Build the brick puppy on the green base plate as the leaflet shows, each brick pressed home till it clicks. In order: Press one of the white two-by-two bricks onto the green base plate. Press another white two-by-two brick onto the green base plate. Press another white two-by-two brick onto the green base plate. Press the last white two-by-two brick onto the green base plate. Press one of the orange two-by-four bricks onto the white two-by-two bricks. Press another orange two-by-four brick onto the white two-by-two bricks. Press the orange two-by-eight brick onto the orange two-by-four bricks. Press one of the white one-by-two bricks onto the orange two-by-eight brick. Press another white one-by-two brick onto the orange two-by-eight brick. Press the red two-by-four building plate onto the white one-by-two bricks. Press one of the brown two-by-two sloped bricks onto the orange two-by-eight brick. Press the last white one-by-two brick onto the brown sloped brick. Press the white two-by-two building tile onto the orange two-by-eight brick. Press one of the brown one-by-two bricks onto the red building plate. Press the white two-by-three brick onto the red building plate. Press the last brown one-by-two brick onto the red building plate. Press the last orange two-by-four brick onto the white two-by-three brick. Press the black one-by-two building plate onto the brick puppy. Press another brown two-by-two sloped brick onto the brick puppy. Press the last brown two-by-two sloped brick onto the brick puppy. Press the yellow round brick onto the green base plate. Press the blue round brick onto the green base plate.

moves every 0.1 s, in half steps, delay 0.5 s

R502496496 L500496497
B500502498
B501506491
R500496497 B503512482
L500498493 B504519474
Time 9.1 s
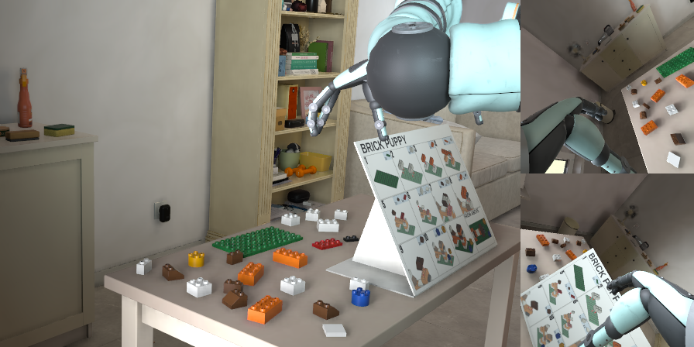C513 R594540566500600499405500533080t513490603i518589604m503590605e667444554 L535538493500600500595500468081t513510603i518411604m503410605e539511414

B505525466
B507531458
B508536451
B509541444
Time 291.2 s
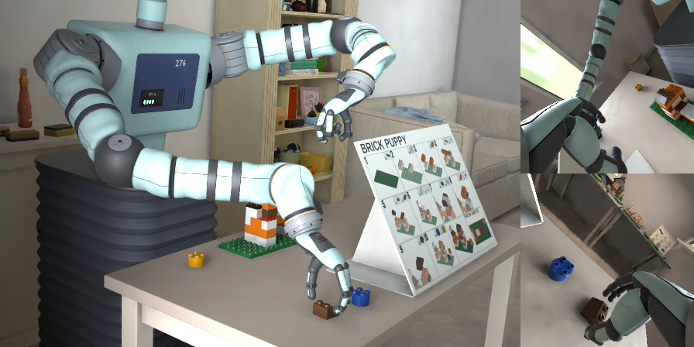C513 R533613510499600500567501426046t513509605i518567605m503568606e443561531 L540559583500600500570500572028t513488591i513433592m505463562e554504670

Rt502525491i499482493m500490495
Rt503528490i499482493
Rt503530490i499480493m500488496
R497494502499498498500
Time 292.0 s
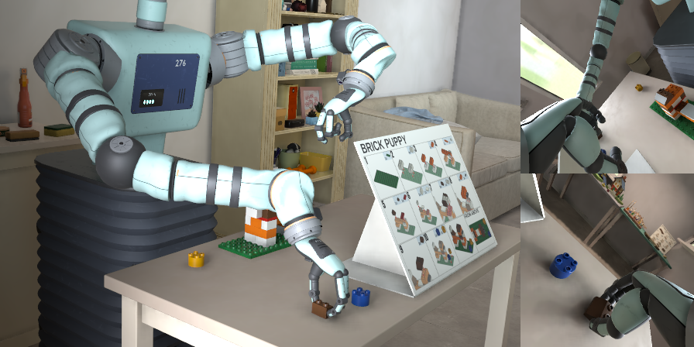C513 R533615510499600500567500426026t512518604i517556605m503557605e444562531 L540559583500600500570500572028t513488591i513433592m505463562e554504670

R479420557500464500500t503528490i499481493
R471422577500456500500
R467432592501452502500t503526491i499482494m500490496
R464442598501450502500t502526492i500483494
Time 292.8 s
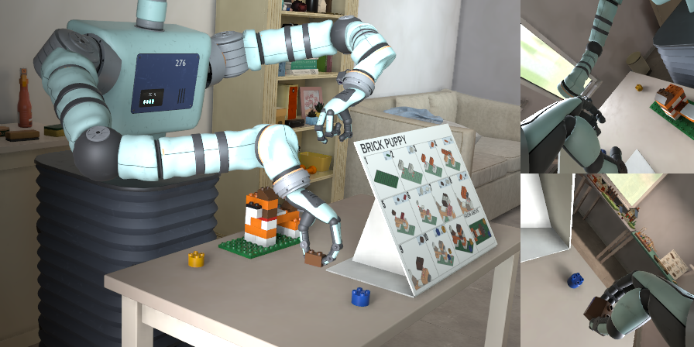C513 R528593525501600499588499452026t513518604i517556605m504556606e434556522 L540558583500600500570500572028t513488591i513433592m505463562e554504670

R460474611501448502500
R460476611501448502500
R460482611501448502500
R462486610501448502500
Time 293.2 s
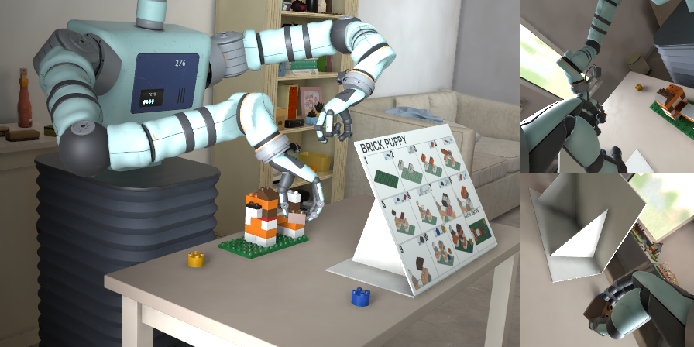C513 R521584545501600499599499483026t513518604i518556605m503556605e431554520 L540558583500600500570500572028t513488591i513433592m505463562e554504670

R464492606501448502500
R467498596501450502500
R472504578503454500500
R477512558503462500500
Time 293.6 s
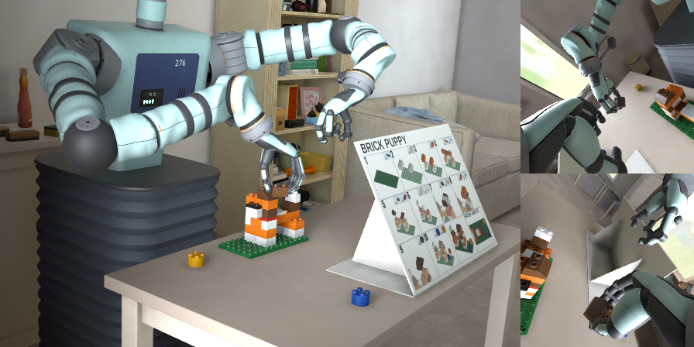C513 R513578569501600499598499522026t513518604i518556605m503556605e434553520 L540558583500600500570500572028t513488591i513433592m505463562e554504670

R486518532501474502500e507524517
R495520513501486502500
R498512504
hold
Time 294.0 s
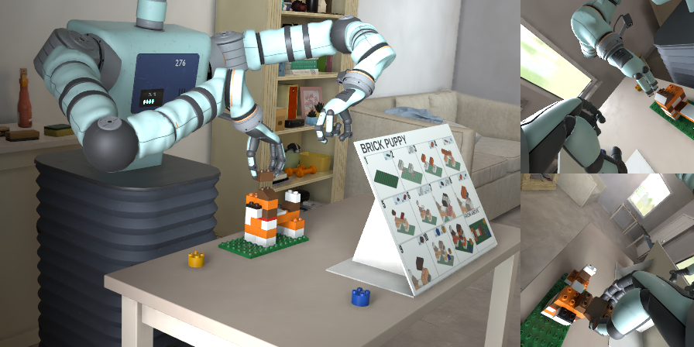C513 R505577591501600499582500557026t513518604i518556605m503556605e441553524 L540558583500600500570500572028t513488591i513433592m505463562e554504670

hold
hold
R498498501
R501498502
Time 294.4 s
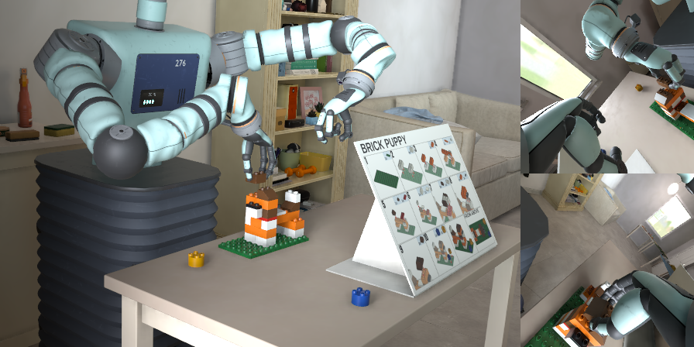C513 R503581599500600500568500573026t513518604i518556605m503556605e443557528 L540559583500600500570500572028t513488591i513433592m505463562e554505670

R501502502500500497500
R500506500
R497508500
R497508500
R500508500
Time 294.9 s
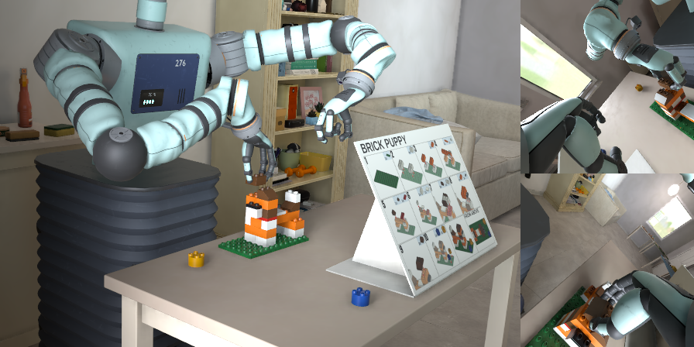C513 R503582600500600500568500573026t513518604i518556605m503556605e443558528 L540558583500600500570500572028t513488591i513433592m505463562e554504670

R500508500
R499508498
R497506500
R498506501
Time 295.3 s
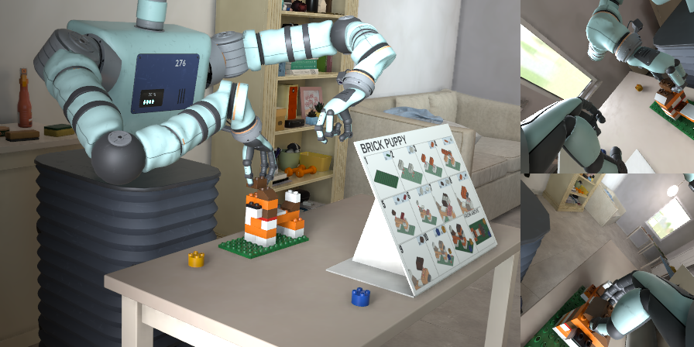C513 R503583600501600500568499573026t513518604i518556605m503556605e442559529 L540558583500600500570500572028t513488591i513433592m505463562e554504670

R498506501
R497508500
R497510500
R497512500t502527492i499482494
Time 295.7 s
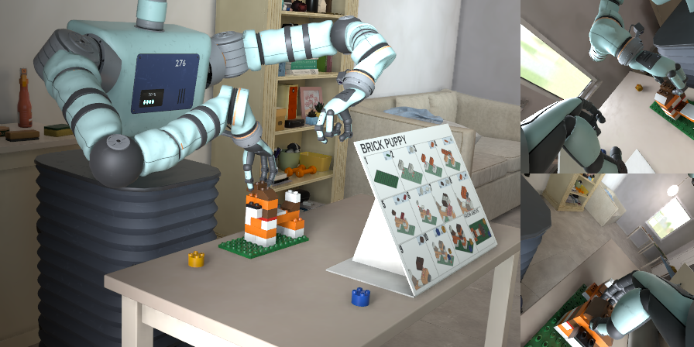C513 R503586599501600500568499573026t513518604i518556605m503556605e442561529 L540558583500600500570500572028t513488591i513433592m505463562e554504670

R498512501t502529490i499481493m501490496
R498514501t503530490
R497516500
R497520500i499481493
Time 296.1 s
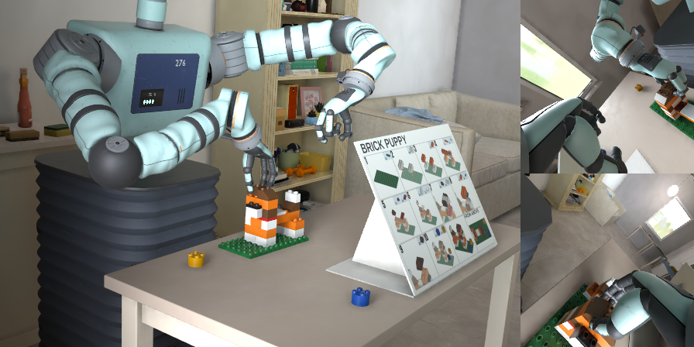C513 R503587599501600500568499573026t513517604i518556605m503556605e441562530 L540558583500600500570500572028t513488591i513433592m505463562e554504670

R497524500
R500498500500500500500
hold
R498502501
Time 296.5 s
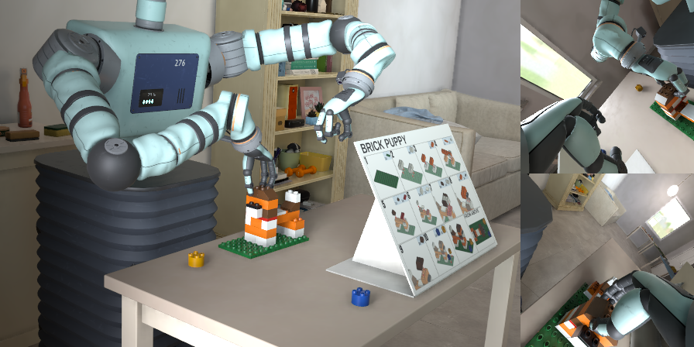C513 R503588600502600500568499573025t513517604i518555605m504556605e441563530 L540558583500600500570500572028t513488591i513433592m505463562e554505670

hold
hold
hold
R496502501t502529490i498482493
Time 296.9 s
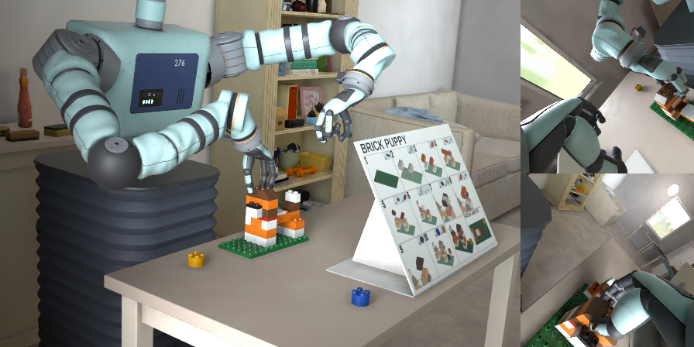C513 R504588599502600500568499573026t513517604i518555605m504556605e441562530 L540559583500600500570500572028t513488591i513433592m505463562e554505670

R496498501500500503500t501514497i499491498m500495499
R498496501t500499500i501500500m500499500
Ri501501500m500501500
R497494500t500499500i501502500m500502500
R497480500t500499500i500502500m500503500
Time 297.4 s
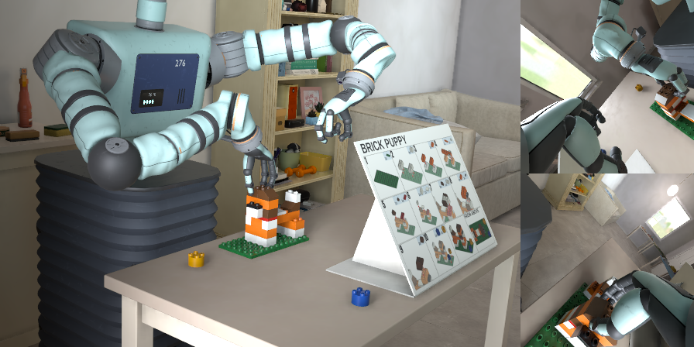C513 R504588599502600500568499573025t513517604i518555605m504556605e441562530 L540558583500600500570500572028t513488591i513433592m505463562e554504670

R496466498t500497500i500503500m500503500
R492456481499512498500t500493500i500509500m500509500
R486456459500526500500t500490500i500514500m500514500
R472468436500536500500t500486500i499518500m500517500
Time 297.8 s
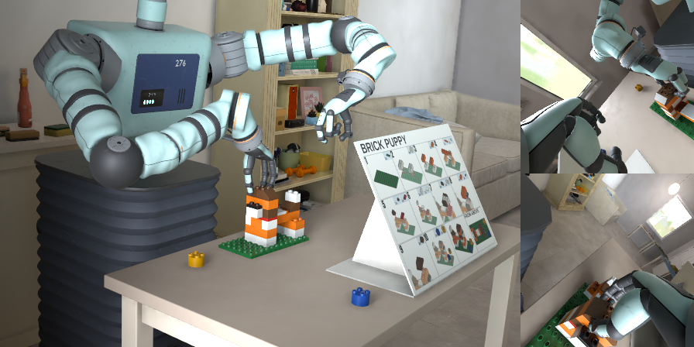C513 R504588600500600500568500573029t513515605i518556605m504557605e441562530 L540558583500600500570500572028t513488591i513433592m505463562e554504670

R460488423500546500500t500487500i499517500m500516500e429490462
R454514424501552502500e416510471
R449536431501552502500
R449554438498550501500t500499500
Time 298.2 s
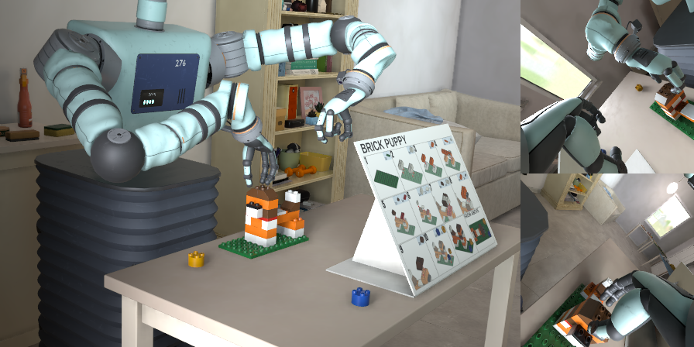C513 R503582598501600500571500570036t513512605i519560606m504561606e442557527 L540558583500600500570500572028t513488591i513433592m505463562e554504670

R454564444498546501500 L498498501
R456564451498538501500
R455556456498530501500
R454540466500522500500
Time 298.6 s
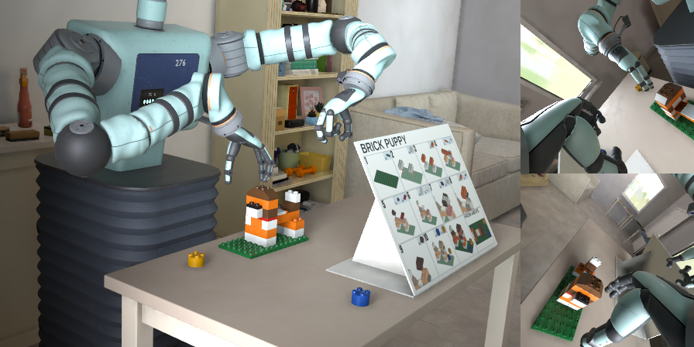C513 R496580582500600500590500543070t512498605i518581606m504580606e427555519 L540558583500600500570500572028t513488591i513433592m505463562e554504670

R456528475500516500500
R465518485498512501500
R475510493
R486504498500502500500
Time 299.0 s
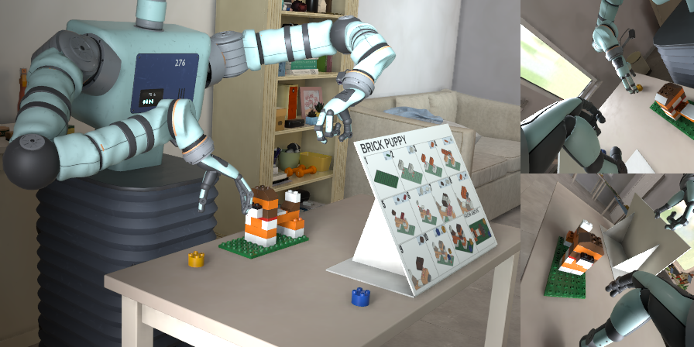C513 R485593569500600500600500509073t512496605i518582606m504581606e407561519 L540559583500600500570500572028t513488591i513433592m505463562e554504670

hold
hold
hold
hold
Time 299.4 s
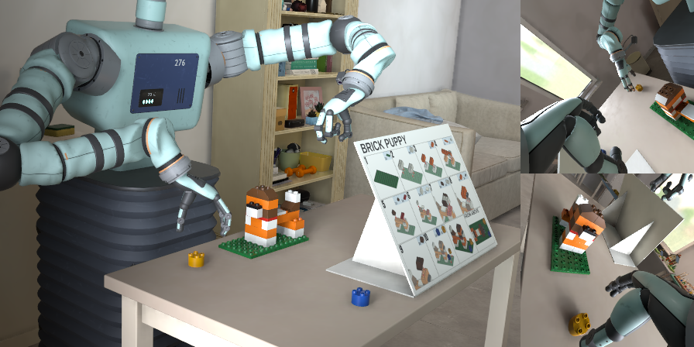C513 R476601563500600500600500496073t512496605i518582606m504581606e393563520 L540558583500600500570500572028t513488591i513433592m505463562e554504670

R498512501t500502500i500499500m500498500
R498530501t500508500i500493500m500492500
R500542503t500511500i500489500m500489500
R501544502t500511500i500490500m500489500
R498538501t500510500i500490500m500488500
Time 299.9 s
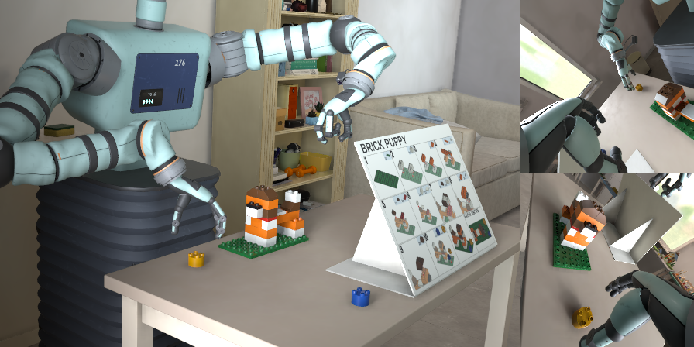C513 R474602562500600500600500495073t512496605i518582606m504581606e391562520 L540559583500600500570500572028t513488591i513433592m505463562e554505670

R498526501t500510500i500490500m499488500
R498512501t500510500i500490500m499487500
Rt500510500i500488500m500494500
Rt500510500i500493500m500494500
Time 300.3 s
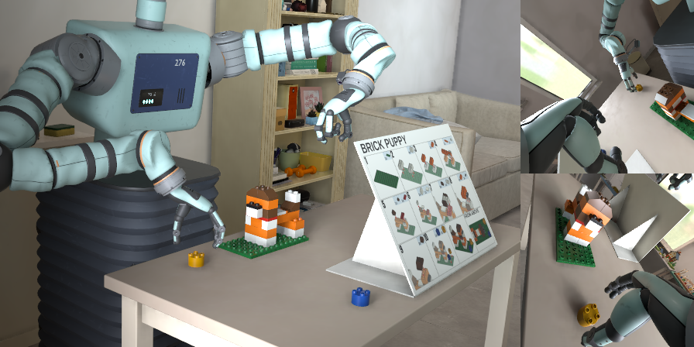C513 R474608562499600500600501495060t513503605i518576606m504575606e389565523 L540559583500600500570500572028t513488591i513433592m505463562e554504670

Rt500504500i500494500
Rt501505498i500495498m500496498
Rt502516495i500487496m500493497
Rt503527490i499482493m501490495
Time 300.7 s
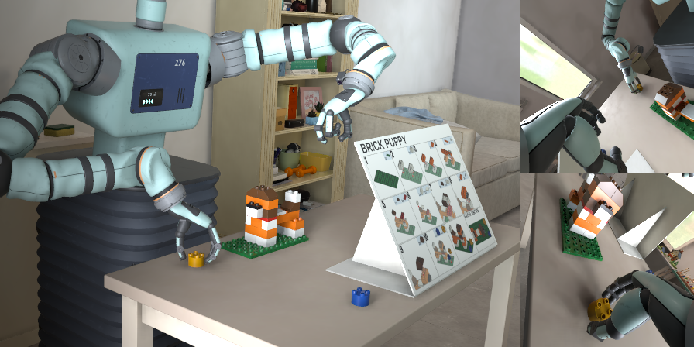C513 R474614562499600500600501495035t513514605i518564606m503561606e388568525 L540559583500600500570500572028t513488591i513433592m505463562e554504670

Rt503529490i499482494
R500496503t503529489i499481493m501490496
R503482505500502500500
R514468510500504500500
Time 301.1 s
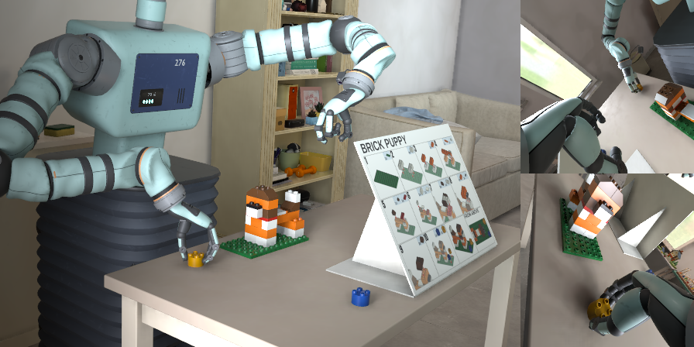C513 R474614562499600500600501495026t513518605i518558606m503557605e388568525 L540559583500600500570500572028t513488591i513433592m505463562e554505670

R539466524500508500500
R563470541500510500500
R578480553500512500500
R583488556499512498500
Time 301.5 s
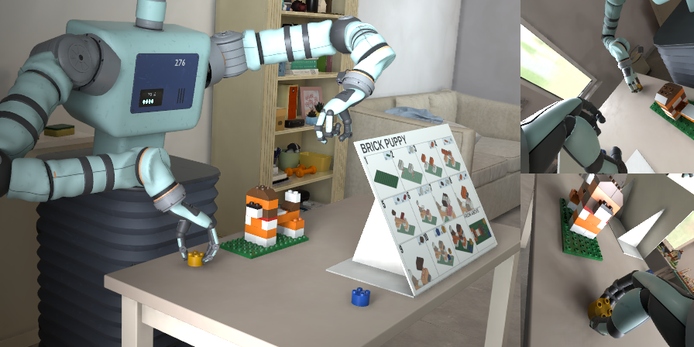C513 R474614562499600500600501495024t513519604i518557605m504556605e388568525 L540559583500600500570500572028t513488591i513433592m505463562e554505670

R574494550499510498500t503528490m500490497
R559500539499510498500
R534510525t503527491i498482494
R514516512500504500500t502526491
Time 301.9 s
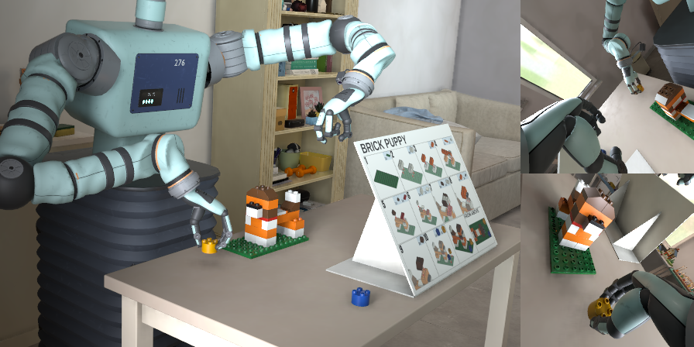C513 R483608567499600500599501489024t513520604i518557605m504556605e400573527 L540559583500600500570499572028t513488591i513433592m505463562e554504670

R502510503t502524492i499483495m500491497
Rt502523493i500484495
Rm501492497
R498498501t502521493i499485495
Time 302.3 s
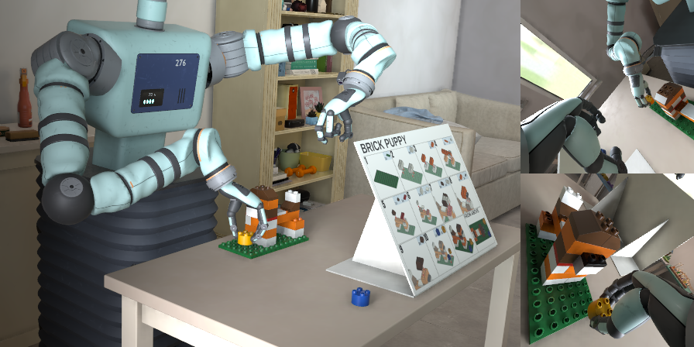C513 R500608578499600500598501481024t513520604i518557605m503556605e420581537 L540559583500600500570500572028t513488591i513433592m505463562e554504670

Rt501520494i499486495
Rm500493497
Rt502525492i499483495m500491497
R494498499500498500500t503528490i499482494m500490496
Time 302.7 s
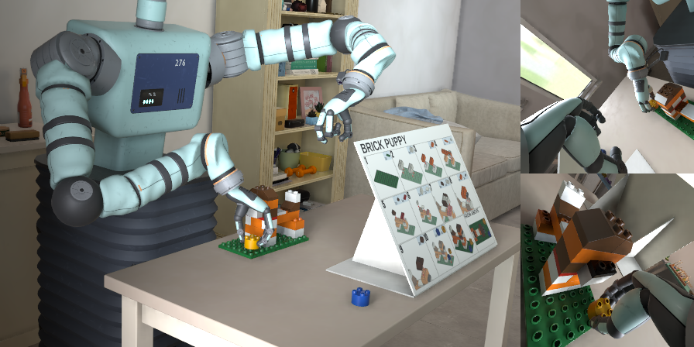C513 R502610579499600500598501479024t513520604i518557606m503556605e422582539 L540559583500600500570500572028t513488591i513433592m505463562e554504670

R493500497500494500500t503529489i499481493
R494502499t503529490
R497504502t502527491i499482494
R498506501
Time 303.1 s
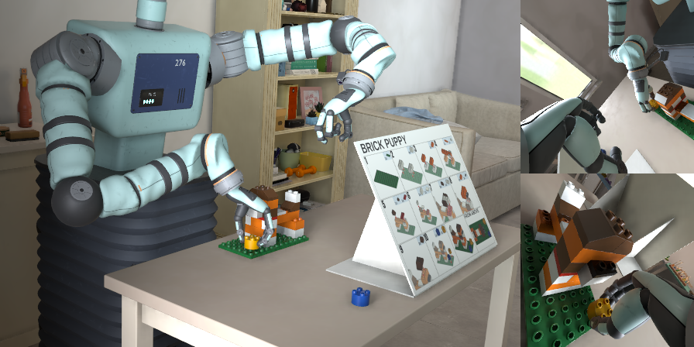C513 R502610579499600500598501479024t513519604i518557605m503556605e422582539 L540559583500600500570500572028t513488591i513433592m505463562e554504670

R498506501t502526491i499483494m501491497
R498506501t502524492i499484495m501492497
R498508501t502523493i499485495
R498510501
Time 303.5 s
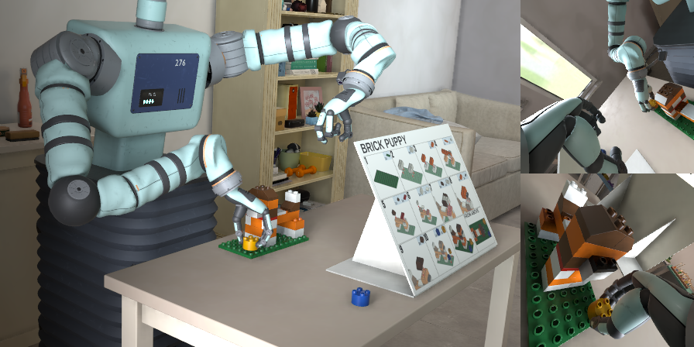C513 R501611579499600500598501481024t513519604i518556605m503555605e421582538 L540559583500600500570500572028t513488591i513433592m505463562e554504670

R497512500
R497514500t502524493i500484495
R498516501t502525492
R498518501t502527491i499482494m501491497
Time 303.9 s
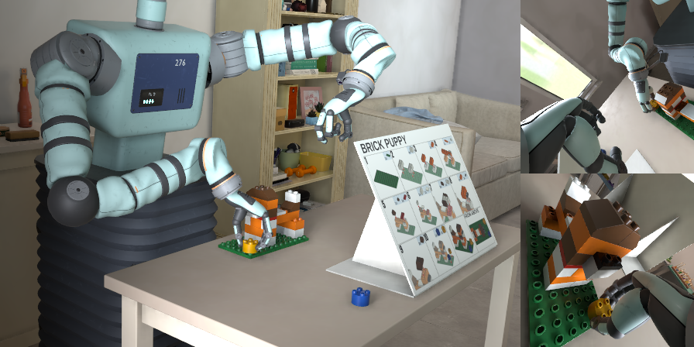C513 R501613579499600500598501481024t513519604i518556605m503555605e421582539 L540559583500600500570500572028t513488591i513433592m505463562e554504670

R498522501t503529490i499481493m501490497
R500498500500500500500
hold
hold
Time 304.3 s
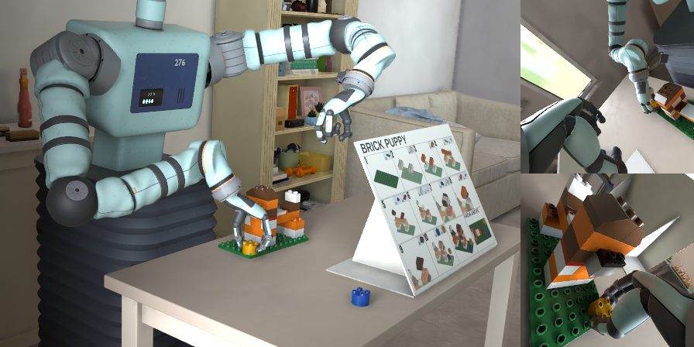C513 R501614579500600500598500481024t513519604i517556605m503555605e420582539 L540559583500600500570500572028t513488591i513433592m505463562e554505670

hold
hold
hold
R497498502t502527490i499483494m500491496
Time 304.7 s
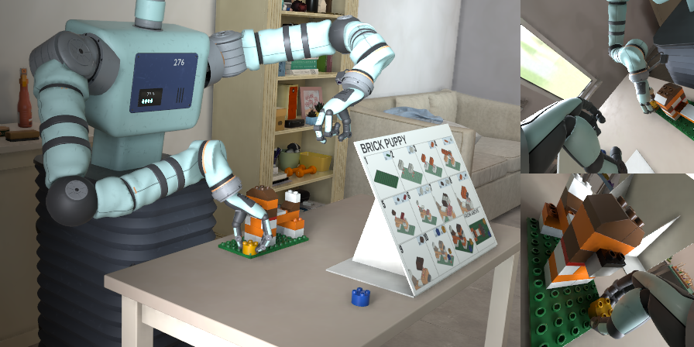C513 R501613579499600500598501481024t513519604i518556605m503555605e421582539 L540559583500600500570500572028t513488591i513433592m505463562e554505670

R498496501t501513497i499492498m500496499
R498496501t500499500i499500500m501500500
R498492501t500499500i500501500m500501500
R497478500t500499500i500502500m500502500
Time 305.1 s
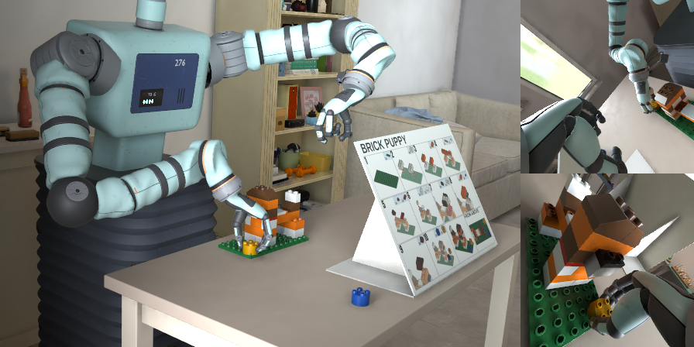C513 R501613579500600500598500481024t513519604i518556605m503555605e420583539 L540558583500600500570500572028t513488591i513433592m505463562e554505670

R502462496500502500500t500499500i500502500m500502500
R523458474496512501500t500497500i500503500m500504500
R545462449494520502500t499492500i500509500m500510500
R563472429492524503500t499488500i500514500m500515500e550472492
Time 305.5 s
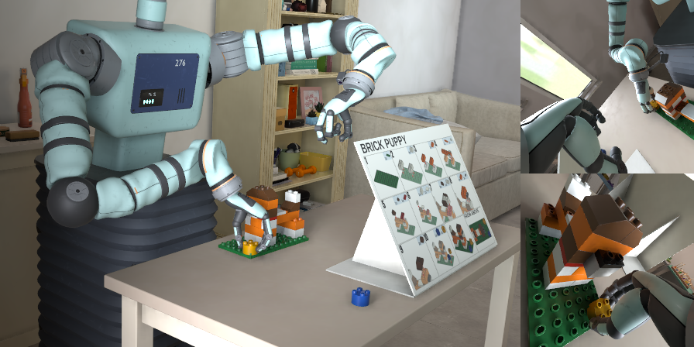C513 R501613579499600500598500481027t514517604i518557605m503556606e420583539 L540559583500600500570500572028t513488591i513433592m505463562e554504670

R576478417491526501500t499485500i500517500m500518500e556464490
R580484412491526501500t500486500i499516500m500516500
R581488409491524501500t500491500
R581492409491524501500m500506499
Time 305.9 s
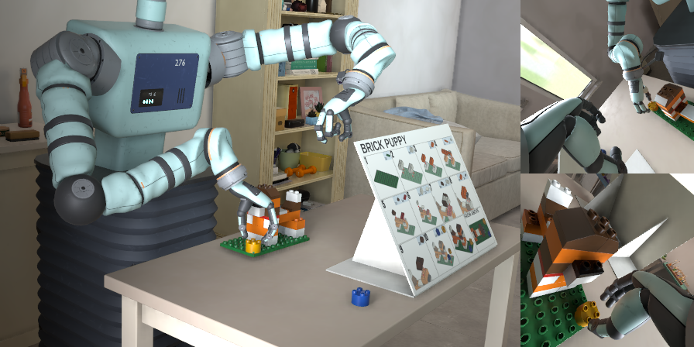C513 R505606575499600498597500475032t514515604i518560606m503559606e424581539 L540558583500600500570500572028t513488591i513433592m505463562e554504670

R581494409492522503500
R577494414492520503500
R570496419493520500500e565444513
R559496431494516499500
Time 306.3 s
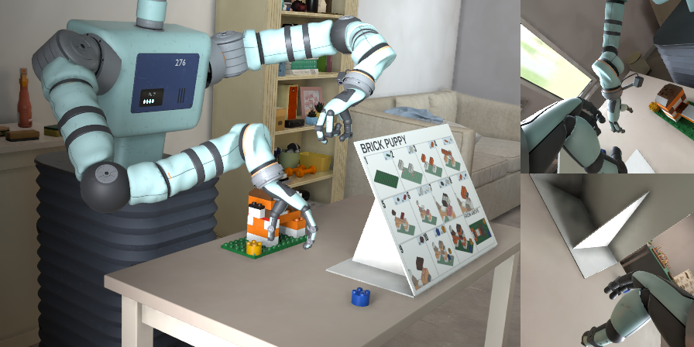C513 R522602556495600493590501457067t513499605i518579606m503578606e435575538 L540559583500600500570500572028t513488591i513433592m505463562e554504670

R547496445494512499500
R533498460496508501500
R520498473496504501500
R508496487
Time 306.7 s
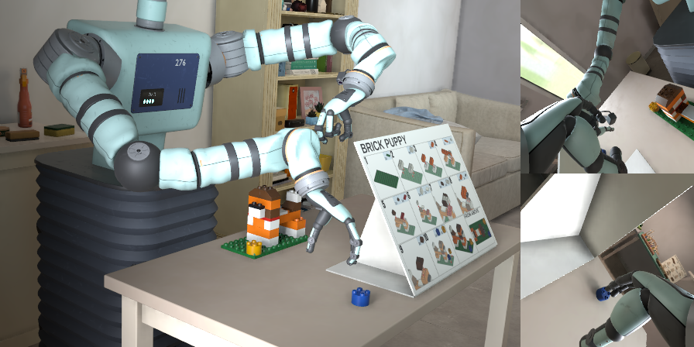C513 R540602536490599490582502443073t513497605i517582606m503582605e450565539 L540559583500600500570500572028t513488591i513433592m505463562e554504670

R499496496
hold
hold
hold
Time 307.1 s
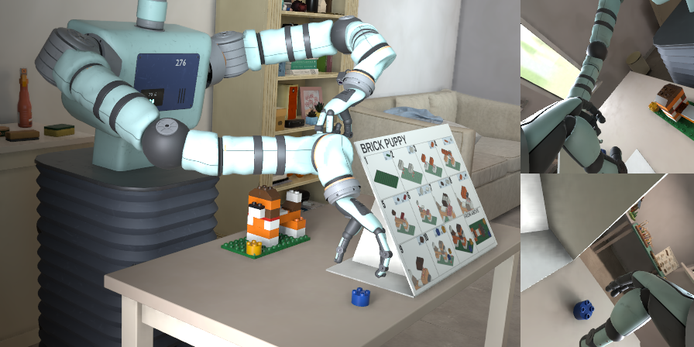C513 R550602525488599488577502436073t513497605i517582606m503582605e461555544 L540559583500600500570500572028t513488591i513433592m505463562e554504670

R497512502t500505500i500496500m500494500
R497528502500502497500t500510500i500490500m500488500
R496538501t500511500i500490500m500488501
R496542501t500510499i500490499m500488500
R496536501t500510500i500490500m500488500
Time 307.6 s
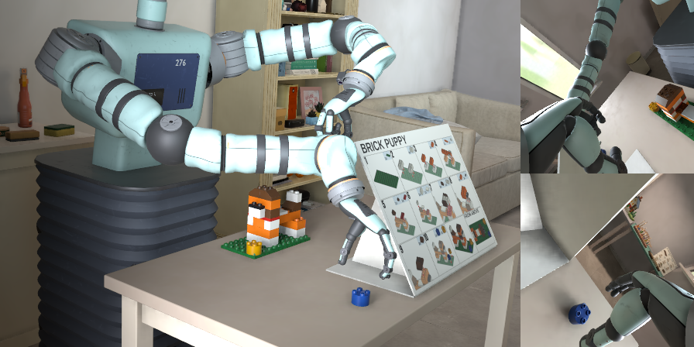C513 R550602524488598487576501436073t513497605i517582606m503582605e463553545 L540559583500600500570500572028t513488591i513433592m505463562e554504670

R497524502t500511500i500489500m500488500
R497510500t500511500i500488500m500488500
Rt500510500i500489500m500495500
Rt500505500i500494500m500495500
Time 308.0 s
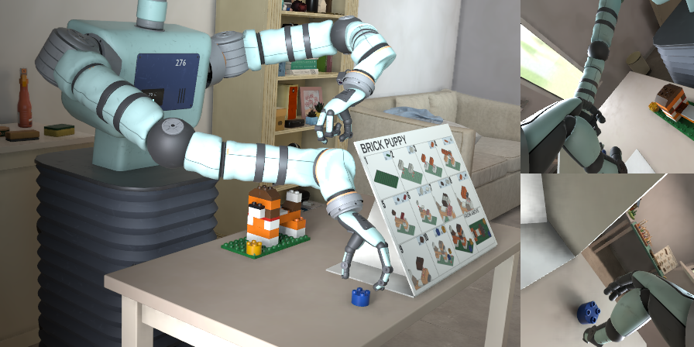C513 R550609524489599487576500435054t513506605i517573606m503571605e463555547 L540559583500600500570500572028t513488591i513433592m505463562e554504670

Rt500504499i500497499m500497499
Rt501515496i500491497m501493498
Rt502526491i500484494m501490496
Rt503528490i500483494m501490496
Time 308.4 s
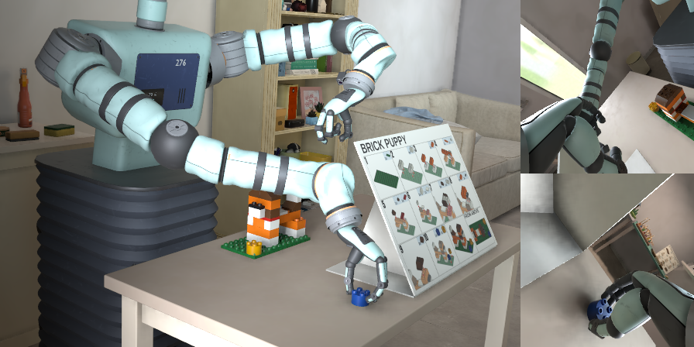C513 R551614524489599487576500435029t513517605i517560606m503558606e464556549 L540559583500600500570500572028t513488591i513433592m505463562e554504670

Rt503529489i499481493m500487495
Rt502526491i498483494m500488495
Rt502520494i498487496m500490496
R494496502
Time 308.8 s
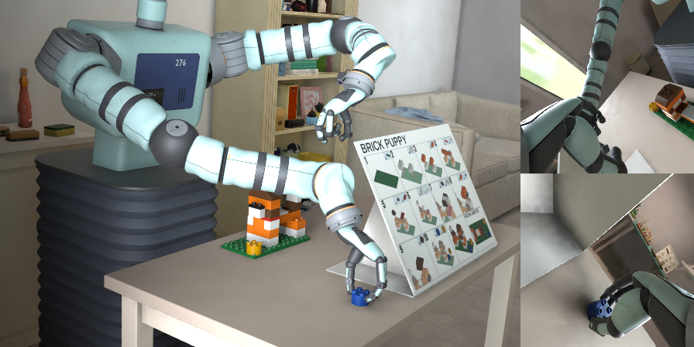C513 R551614524489599487576500435025t513519605i518557605m503557606e464556549 L540559583500600500570500572028t513488591i513433592m505463562e554504670

Rm501490497
Rt501520494m501491497
hold
hold
